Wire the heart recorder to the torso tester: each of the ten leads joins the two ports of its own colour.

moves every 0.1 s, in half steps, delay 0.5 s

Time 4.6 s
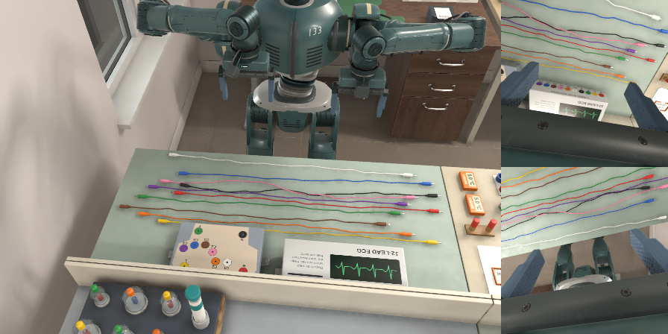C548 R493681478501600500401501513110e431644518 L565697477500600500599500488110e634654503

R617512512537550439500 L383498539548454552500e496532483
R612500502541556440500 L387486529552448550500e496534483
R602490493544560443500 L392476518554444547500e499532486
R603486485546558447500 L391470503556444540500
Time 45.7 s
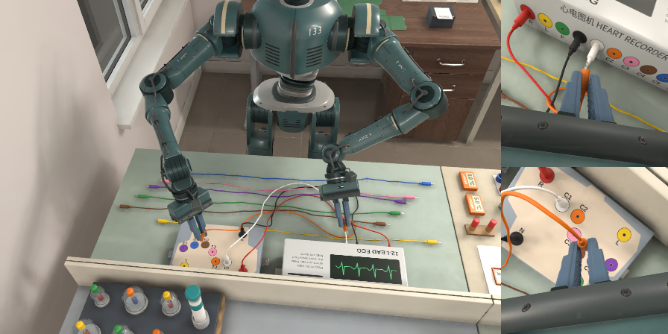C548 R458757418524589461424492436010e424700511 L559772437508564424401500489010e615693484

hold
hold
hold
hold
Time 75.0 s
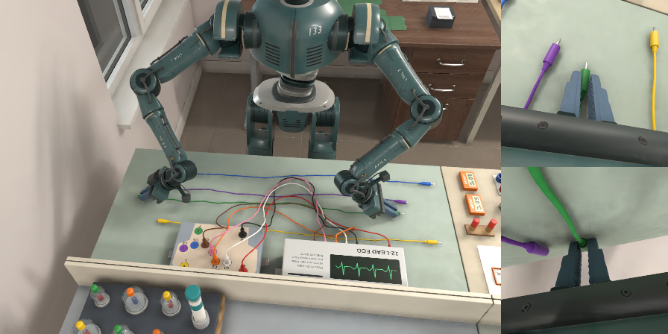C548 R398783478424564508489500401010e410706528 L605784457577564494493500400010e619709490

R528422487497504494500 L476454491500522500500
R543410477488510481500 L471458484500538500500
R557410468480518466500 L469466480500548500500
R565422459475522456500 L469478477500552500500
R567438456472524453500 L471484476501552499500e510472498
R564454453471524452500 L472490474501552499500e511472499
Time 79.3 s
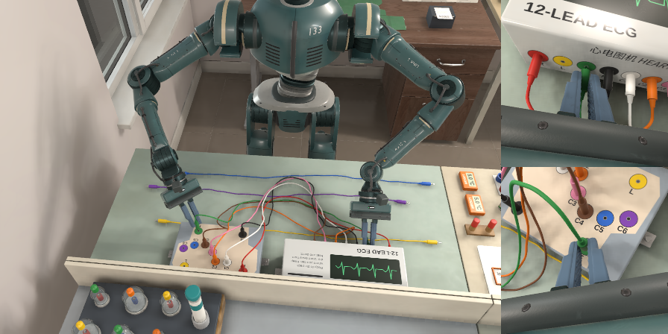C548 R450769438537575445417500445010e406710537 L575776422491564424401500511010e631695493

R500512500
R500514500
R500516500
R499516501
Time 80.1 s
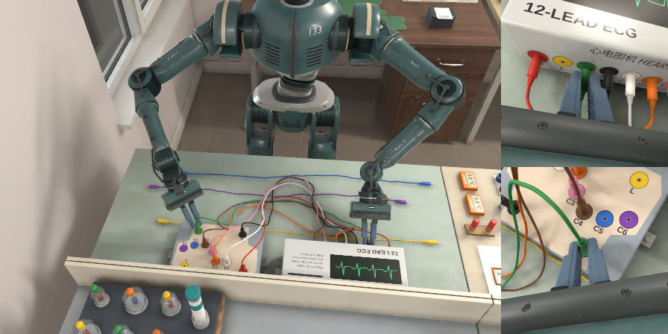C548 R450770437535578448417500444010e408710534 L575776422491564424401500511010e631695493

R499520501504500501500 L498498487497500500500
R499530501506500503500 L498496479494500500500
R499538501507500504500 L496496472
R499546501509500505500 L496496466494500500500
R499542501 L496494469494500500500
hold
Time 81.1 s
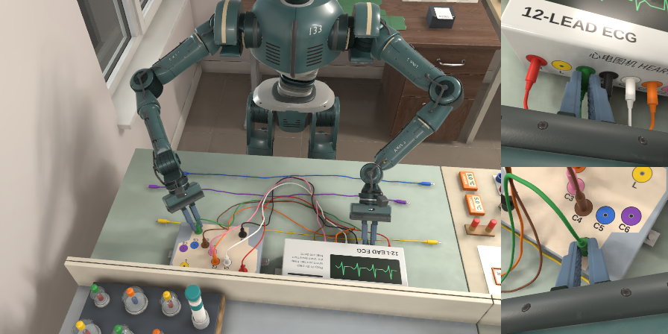C548 R450772437534579449417500445010e409711534 L575776420491564424401500511010e629695493

R499504499503500500508 L500498497500500500508
R500496497500500500500 L500500500
hold
hold
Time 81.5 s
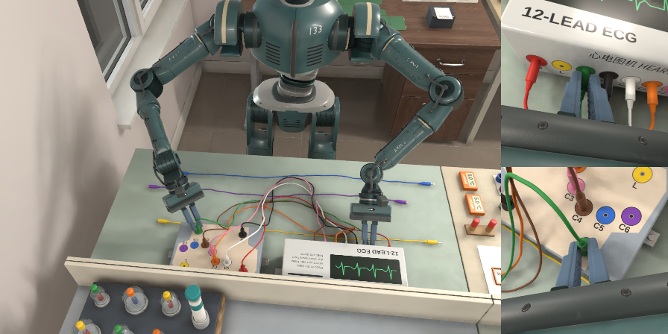C548 R450772437534578448417499444010e408711534 L575776420491564424401500511010e630695493

hold
hold
hold
hold
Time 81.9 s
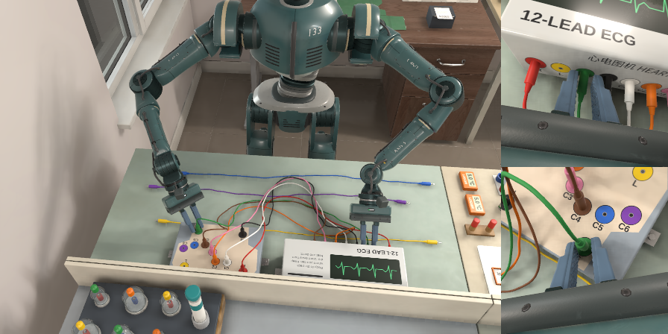C548 R450773437535579449417500444018e408711534 L575776419491564424401500511018e630695493

R497484503 L503492511
R496464507 L507482522500498500500
R492438515 L520470540500490500500
R490422526502498504500e475460521 L535468554500480500500
R482412546509492517500e473448524 L551470568500466500500
R479410565517486529500e475442521 L564474578500456500500
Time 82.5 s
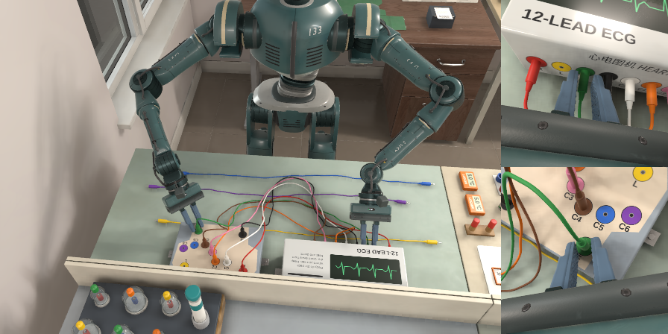C548 R450773437534579449417500444018e408711534 L575776420491564424401500511018e630695493

R475426580523480540500 L573482583500450500500
R473450592526476546513 L576488583500448500513e524500524
R473478595529474548500 L576494580500446500500
R474496593531474550500 L577498579500446500500
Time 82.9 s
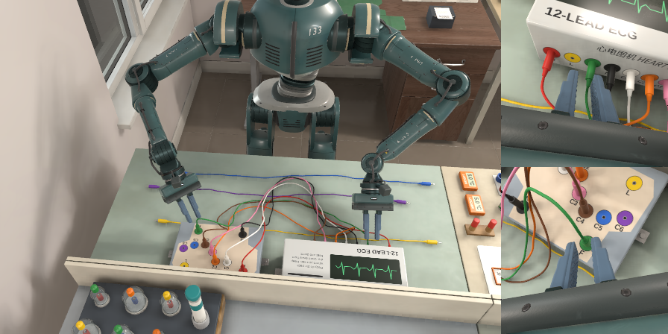C548 R448761440534579449417499444018e405706538 L579771427496564423400500504018e636692497

R477512590531474550500 L576504577501446499500
R477522587531474550500 L577506576501446499500
R477534585531474550500 L574508576500446500500
R478540583531474550500 L571512573500448500500
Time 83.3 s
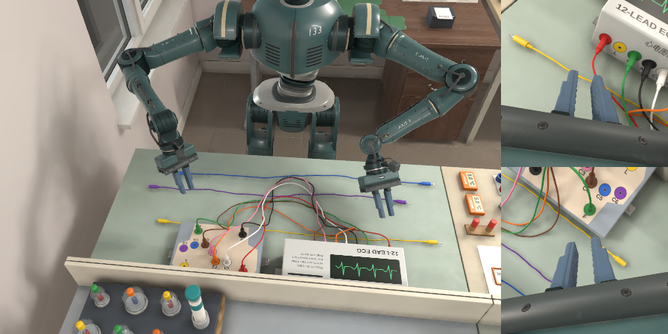C548 R444746456517592465427488433019e400695542 L593766444522564426404500471021e642692503

R481548580531474550500 L568514571499448499500
R482554576529474548500e514518472 L565518568500446500500
R482564570529474548500 L562522565500446500500e506508514
R483568563528476547500 L555526561500448500500e505506510
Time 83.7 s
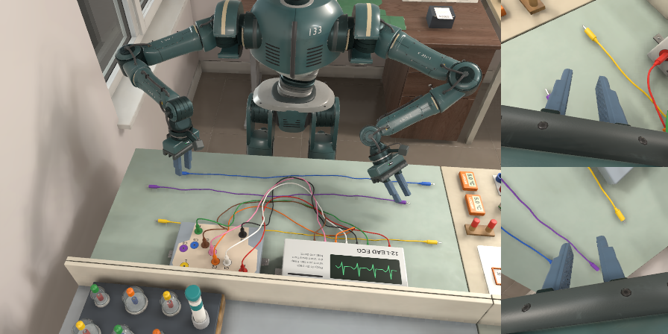C548 R439747475488598486446481418031e400693542 L609766460548564440422500438031e646694508

R488572551526478543500e533538455 L545528552501454499500
R490570537521480536500e537524447 L533528538501460499500
R493558523515486528500e537516450 L519526523500470500500
R495542512511492518500e528516466 L509522514500480500500
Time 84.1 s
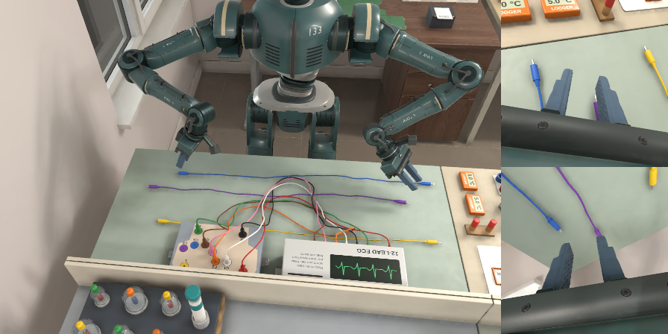C548 R435757491456590501469485406031e402696538 L624769475566564462451499413031e650696513

R499522504505496510500 L503512506500490500500
hold
R500502500 L499500499
hold
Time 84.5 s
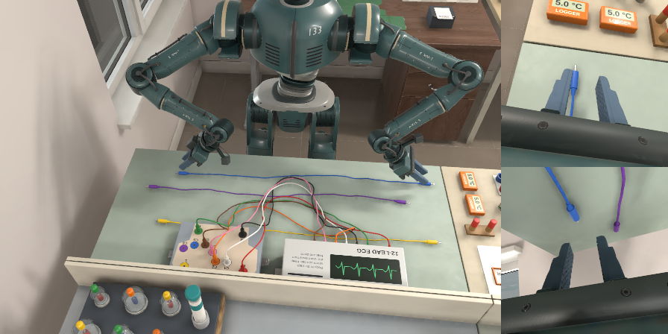C548 R432771502430571506488496401031e408703529 L633774485576564486482500402031e650698515

hold
hold
R494510500501502499487 L508510497500504500487
R487522499 L515518495500508500500
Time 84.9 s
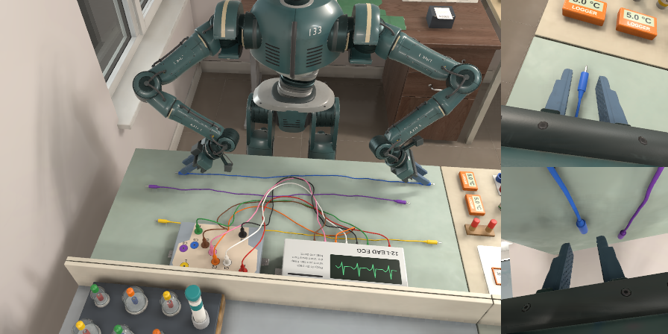C548 R431777504423564506492500400031e413705524 L635777487577564494492500400031e649699514

R490530499500502500500 L513526498
R496528499 L503528500
R500522500 L500522500
R500512500 L500512500
L500506500
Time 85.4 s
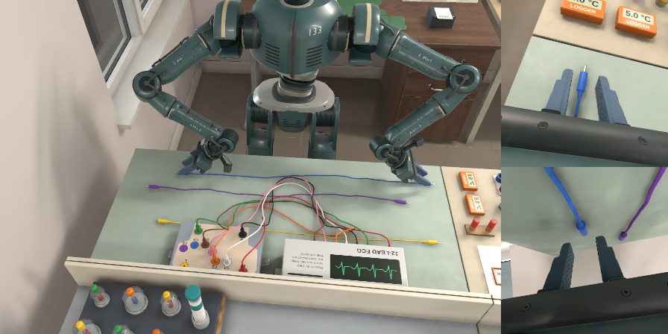C548 R430779504424564507491501400021e412706525 L636779486576564492489500401021e650700514

R500504500
hold
R500504500501500499482 L500504500501502501482
hold
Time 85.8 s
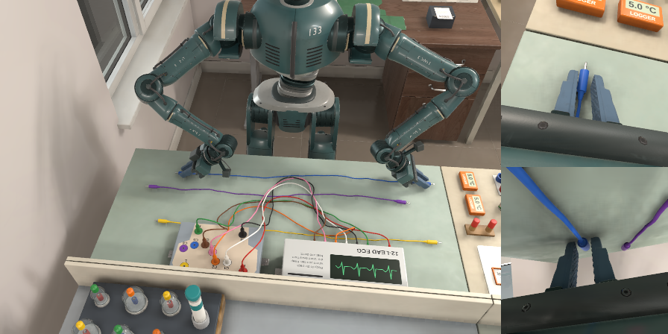C548 R429783504424564507491500400018e413708525 L636783486576564491488500401018e649701513

hold
L500504506
hold
hold
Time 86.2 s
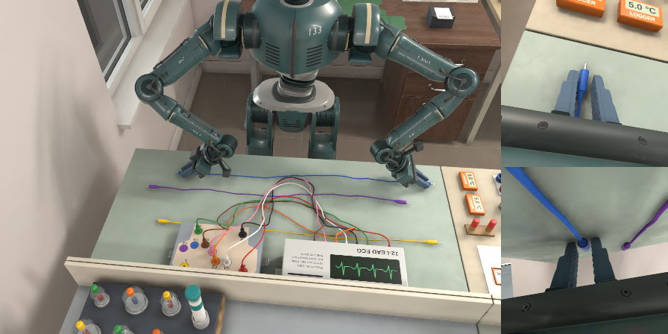C548 R430783503423564507491500400014e413708525 L636783486576564490488499401014e648701513

hold
R503488500 L493490505
R507466498 L482472502
R511438488499500499500e492458490 L460454490500506500500
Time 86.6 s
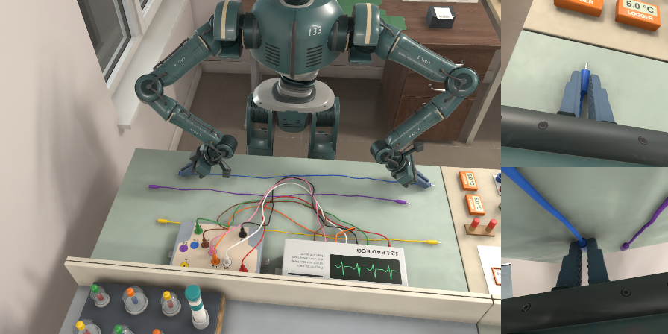C548 R430783503423564507491500400009e413708524 L636783486576564490487499401011e648701513

R515418478497502494500e499432477 L440448480500516500500
R519406458492508485500e492416485 L412452466500530500500
R523402440486512471500e486408501 L392460455500540500500
R523408421481516458500e477420519 L380470450500548500500
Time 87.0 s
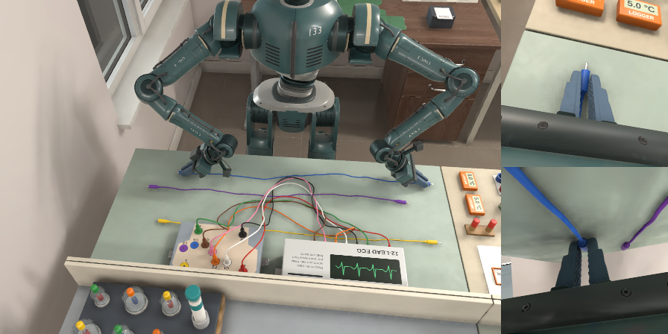C548 R430782503424564507491500400010e413708525 L635782486576564490487500401011e649701513

R523420407477520452500e476442529 L377478447500550500500
R522436398475522447500e479466529 L376486446500550500500
R521450397474520446500e487486520 L377490445500550500500
R519464396474520446500e489506515 L376496443500552500500
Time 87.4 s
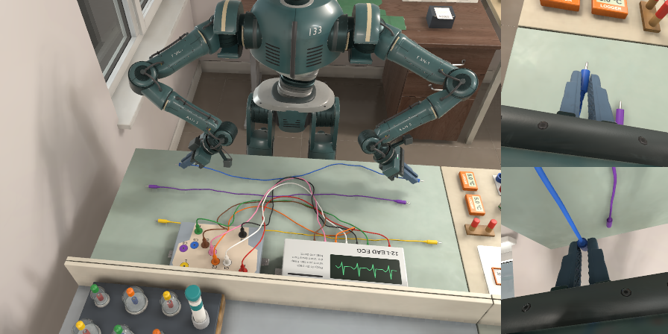C548 R434765497429571507487497401010e412695522 L621772481574564479472500404011e646700509

R518476394474522446500e495510509 L374500442500552500500
R518488394474522446500 L376504440500552500500
R518496394474520446500 L378506440500552500500
R518508397474520446500 L378508437500554503500e439484474
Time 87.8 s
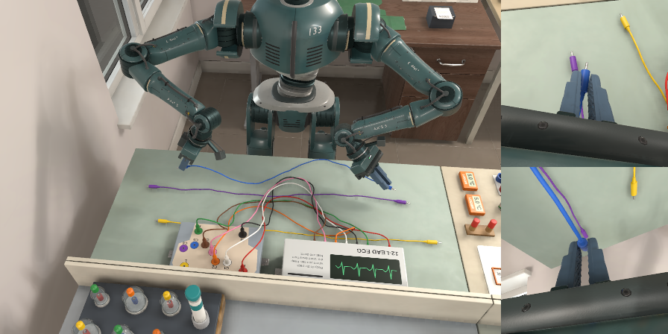C548 R438749478459591501471488405010e407682527 L596768471562564455441500419011e632701496

R518522397472522445500 L378512437500554503500
R518542400472522445500 L381516432500554500500
R519560409475520447500 L388520430500554500500
R515574427478516456500 L403522431501550501500
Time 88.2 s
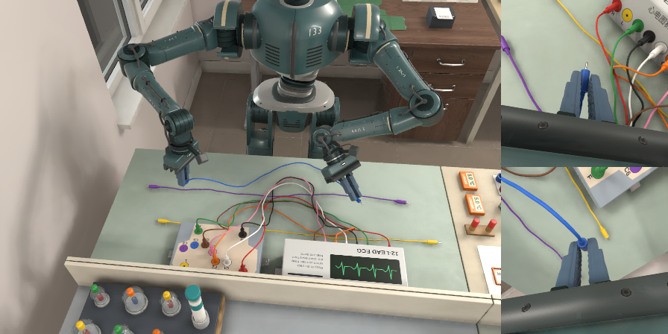C548 R443743453501599484449487415010e407685528 L566768457538564433413501451011e613701485

R515578448483514465500 L425522437501542501500
R512570473491508481500 L452520448501530501500
R508556488497504492500 L476516461499518501500
R506532497e508510494 L492510479
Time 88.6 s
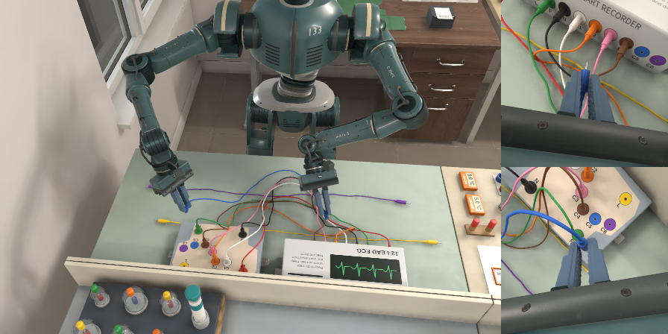C548 R446748435530589466435493425010e408691526 L544771445514564424402501482011e603699481

hold
hold
hold
hold
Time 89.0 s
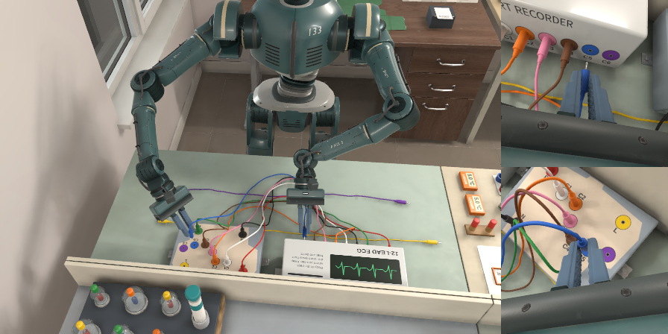C548 R448762425545577454428500430010e413704523 L530775434493565424400500509011e597699480

hold
R499508501499500499500 L504502493
R499516501497500497500 L504502487501502501500
R499516501 L504502487
R501510499 L501500490
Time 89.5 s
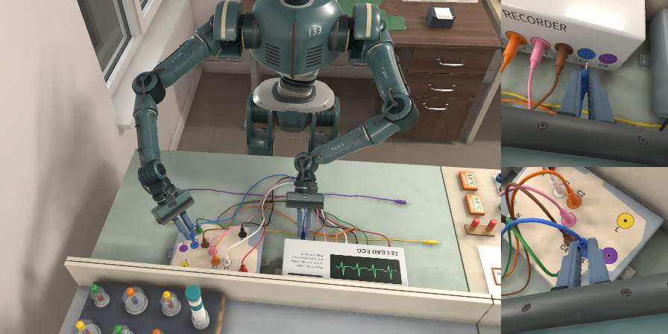C548 R448765424545577454428500431010e414705522 L529776432492564424401500511011e596700480

R501508499 L498500490e491494498
R501512501 L497500489
R501514501 L498500487
R500514500 L501500487
R501516501 L501500487499500499500
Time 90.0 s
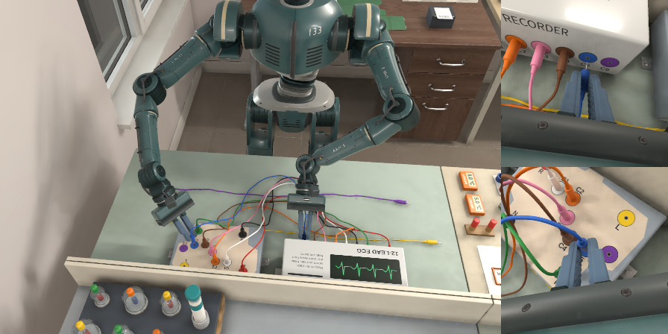C548 R448767425546576453428500431010e414707523 L530776430491564424401499512011e597700480

R501514501 L501500487
R501512501
L500498492
R501508501503500503500
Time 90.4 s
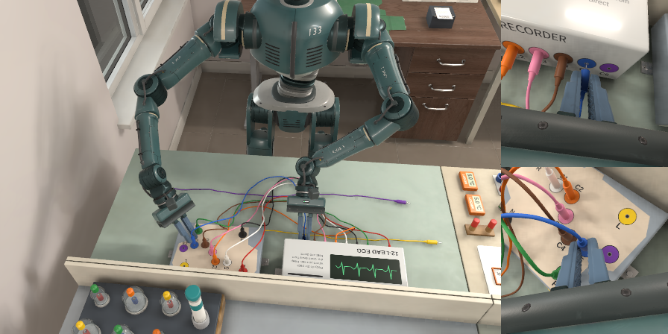C548 R448769425545575452428500431010e415708523 L529776428491564424401499512011e596699480

hold
hold
R500518503503498500500 L501498484
R500528503504498501500 L499498477496500502500
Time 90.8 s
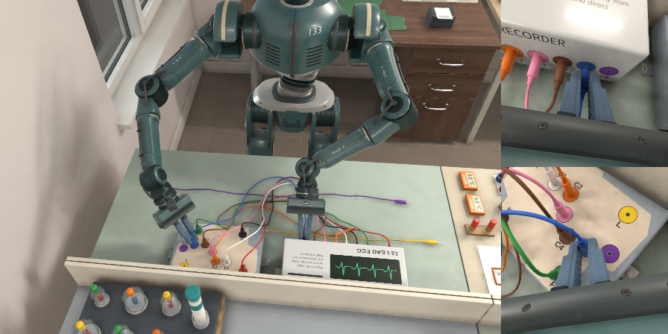C548 R448770425546575452428500431010e415709523 L529776427491564424401500512011e595699480

R500538503506500503500 L499496469494500500500
R500544503509500505500 L498496463492498500500
R500542503 L497496465
L499496472
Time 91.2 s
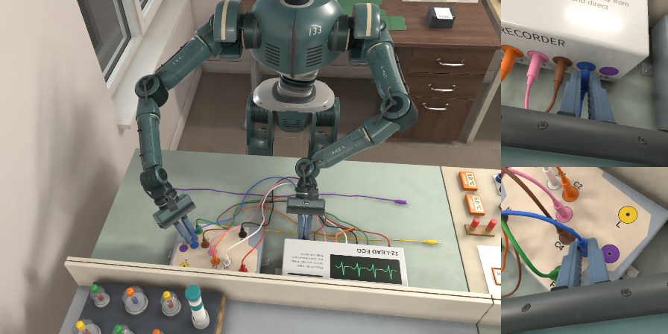C548 R448770425545576452427499431010e415709522 L529776427491565424401500512011e595699480

R500532503506498503500 L499496477497500500500
R500524503504498501500 L499496483
R500514503503500500500 L501498490500500500500
R500506503503500500510 L501498496500498500510
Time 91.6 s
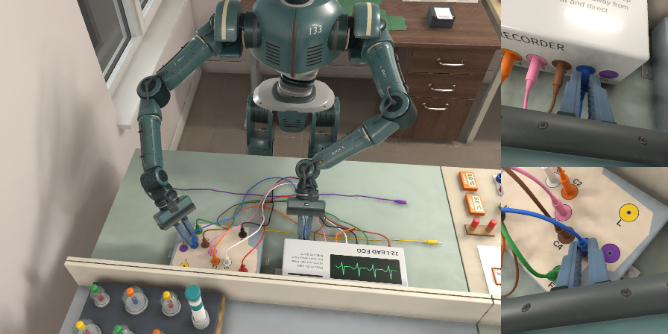C548 R448772425545576452428499431010e417710522 L529777425491564424401500512011e594699480

R500504500503500500508 L501500496500498500507
hold
R501496499500500500500 L501500496
R500498500
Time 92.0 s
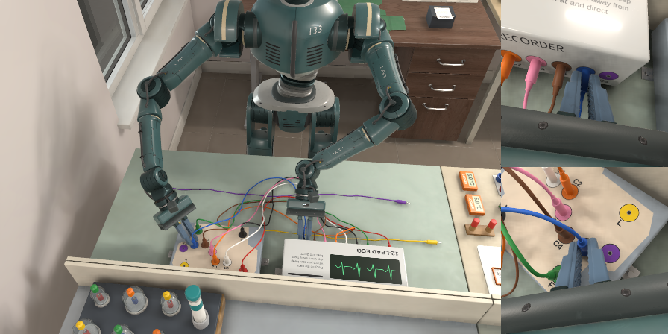C548 R448772425545575452428499431010e416710522 L529777425491564424401500512011e594699480

L500500500
hold
hold
hold
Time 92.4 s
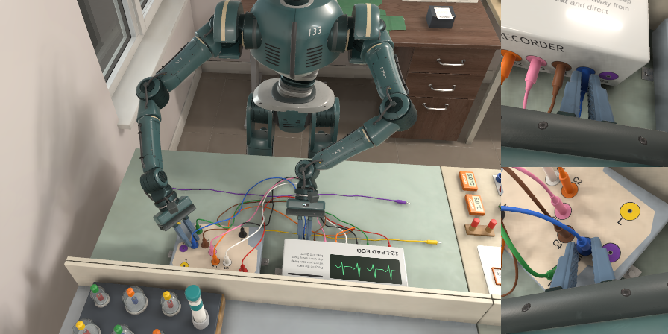C548 R448773425545576453428500431018e416710522 L529776425491565424401500511011e595699480

R497484503 L505488507
R493462507 L512474516
R487436515502496507500e474456511 L535460524500488500500
R480424522506492517500 L562456524500474500500
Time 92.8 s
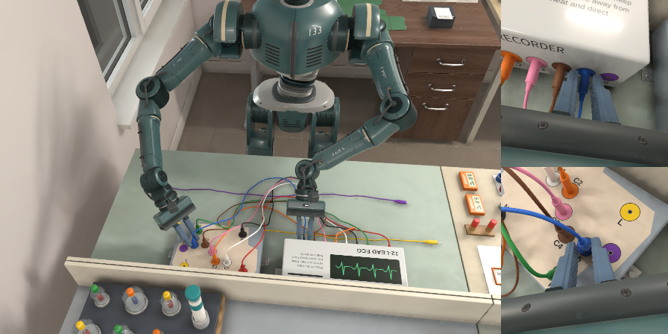C548 R448772425545576453428500431018e416710522 L529776425492564424401500511018e595699480

R472430534514484535500 L594458518500460500500
R464446543521480549513 L617466515500450500513e553478510
R460468544522476556500 L631478508500444500500e550488513
R458490543524476557500 L635488504500444500500e550494516
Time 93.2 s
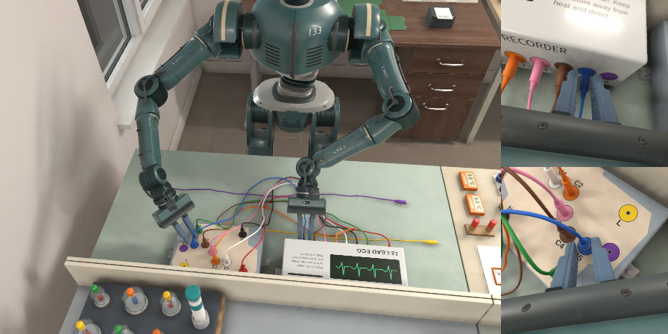C548 R447769425545576453428500431018e414708524 L530774427491564424401500511018e597697480

R462508541524474557500 L635496501500442500500e545500516
R465518538524474557500 L632500498500442500500e543504518
R466524537522474558500 L632506498500442500500e536508517
R465530536522476558500 L629512498500444500500e533508517
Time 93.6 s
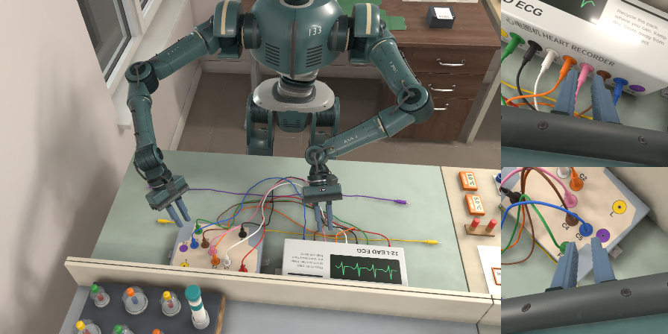C548 R441754433528590466438490422026e410693524 L551765431514564425402500481028e609692482

R466536534524476557500 L627516497500442500500e523512513
R467542530522476556500 L624520497500442500500e519514512
R469548528522476556500 L617524499499442499500
R473552527522476556500 L609530499500442500500
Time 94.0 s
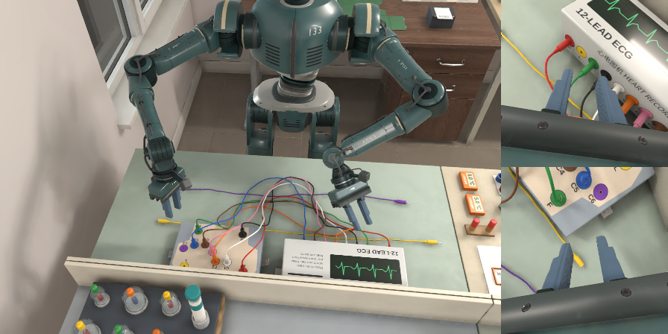C548 R434755441498598482456483412031e412689521 L576764431540565435415500447031e617692485

R478552521519478550500 L588534499500448500500
R482550514516482542500 L565536500500456500500
R486544509514486532500 L538532503500466500500
R493534505509490522500 L520526502500476500500
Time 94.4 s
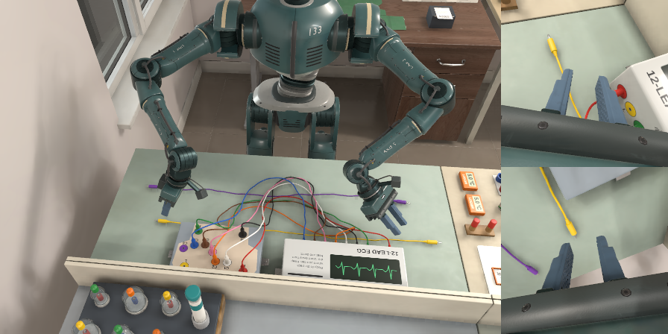C548 R427762448460591494480485403031e417689515 L602767430563565457444500417031e623694488

R497518503505494513500 L507514501
L501506501
hold
hold
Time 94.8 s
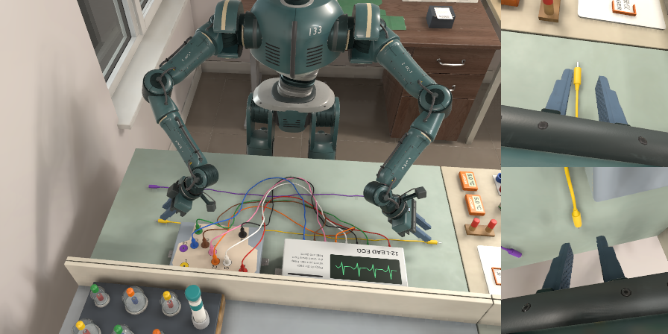C548 R422773452431572498499495400031e426695508 L621774430575565484478500402031e621700488

R493508499499506499489 L507510498500500500487
R486518498499510499500 L513522498
R489526498 L508530500500502500500
R496528499 L503528500
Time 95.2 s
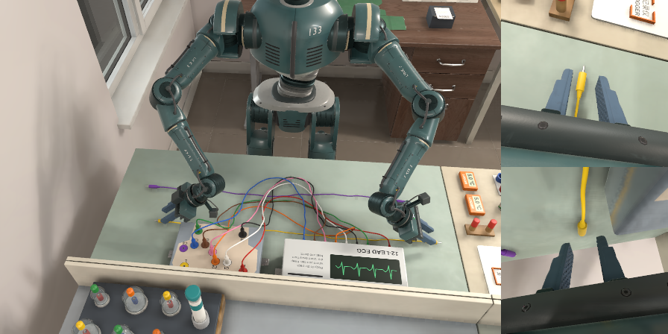C548 R421777453423564497504501400031e430699506 L624777430576565492489500401031e618703488

R500522500 L500520500
R500512500 L500512500
R500504500
hold
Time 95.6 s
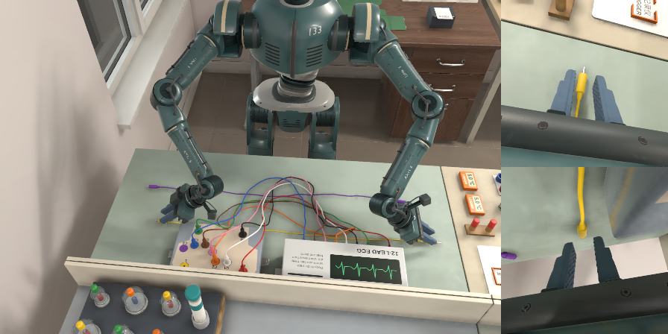C548 R419780453423564500499500400020e431701506 L626780430576565492489500401018e617705488

hold
R500502500500500500480 L500502500500500500482
hold
hold
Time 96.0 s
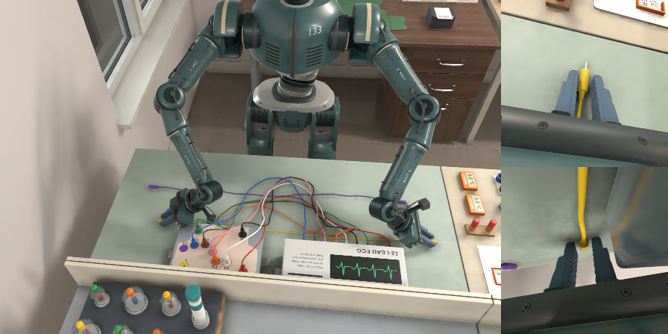C548 R419783453423564500499500400020e433703506 L626784430576565491488500401018e616707488

hold
hold
hold
R503486500 L496490502
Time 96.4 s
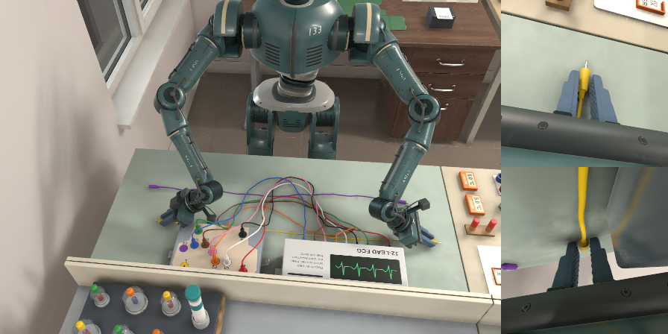C548 R419783453423564500499500400011e433703506 L626784430576564491488500401011e616707488

R506464497e493472496 L490478502
R510434492 L480462504500508500500
R514412491500502497500 L471456508500518500500e524464500
R519394485495506487500 L462458509500530500500
R523384475489514476500 L457468509501540499500
R527382465483520465500 L458476508501544499500
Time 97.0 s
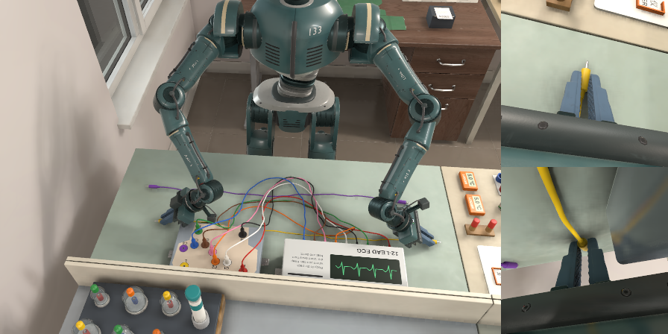C548 R420782453423564500500500400010e432703506 L625783430576565491488500401010e617707488

R529388456477524457500e482444514 L461484507500546500500
R529402448474526452500e486454512 L459488506500546500500
R529418445472528447500e492470506 L459492506500546500500
R527440444472528447500e493486507 L461496505500546500500
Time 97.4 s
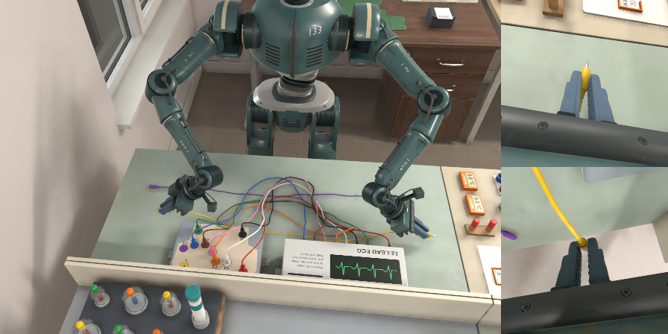C548 R423763450427569500497497400010e428692506 L618775432573565479472500404010e621700489

R524454444471528449500 L461498505500546500500
R524468444471528449500 L461502505501546499500
R524478444472528447500 L460502502500546500500
R524496444472526447500 L459506500500546500500
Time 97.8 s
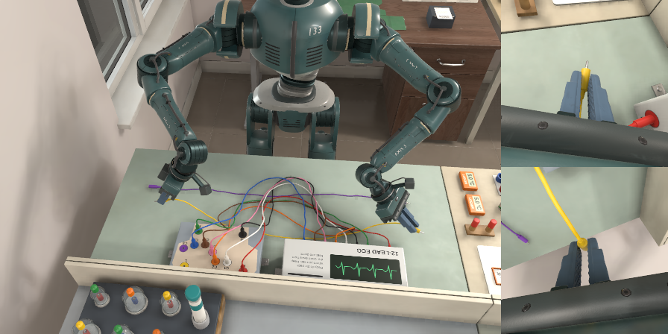C548 R429740440453588498477485404010e424681509 L610771433563564456442500418010e628696491

R524512441472526447500 L460506499500546500500
R523534442472528447500 L462508497500546500500
R522556444472528450500 L462510495501546501500e524504522
R520584448472526453500 L463512490500546500500
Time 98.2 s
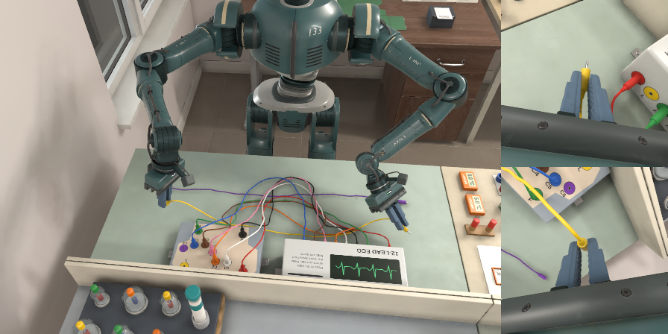C548 R434731429486598485451480415010e423679510 L601771434545564438419500441010e632693494

R518604454477522457500 L464514486500546500500
R514612467483516468500e520572499 L469516480500542500500
R510600480488510481500 L475514474500534500500
R507576490494504492500 L483512474500524500500e497512500
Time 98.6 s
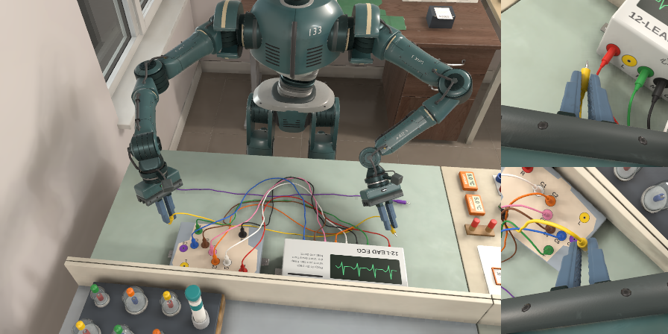C548 R439735417518592465429488431010e422686510 L593772434522564427404500471010e636692497

R504554496 L490510475500514500500e499514501
R501528499500500500500 L498506485e499512501
hold
hold
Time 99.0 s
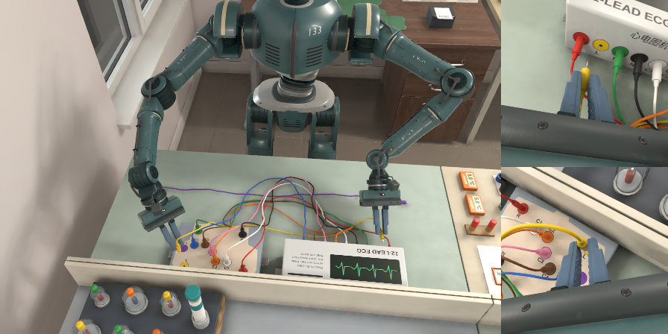C548 R442755408535578449418499443010e424701511 L586775431499564423400500502010e639693500

hold
R501508501499500499500 L498500490
R500514503 L495498482
R497516503 L493498480500502500500
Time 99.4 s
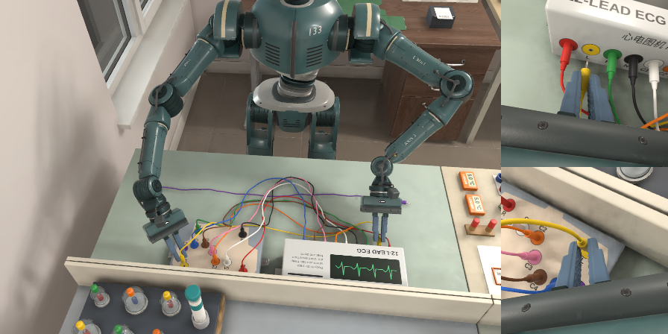C548 R443765407536577447417500444010e429708510 L584776427492564424401500511010e639695500

R497510500 L495500487
R503508500 L501500490
R503510500 L501500490
R500514500 L498498487
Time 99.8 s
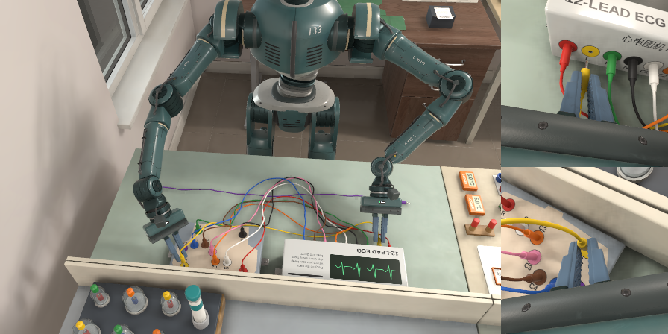C548 R443766407536576446417500444010e429708510 L584776426492564424401500511010e639695500

R500516500 L497498486
R500514500 L498498487
R500512500501500501500 L499498489
R500510500
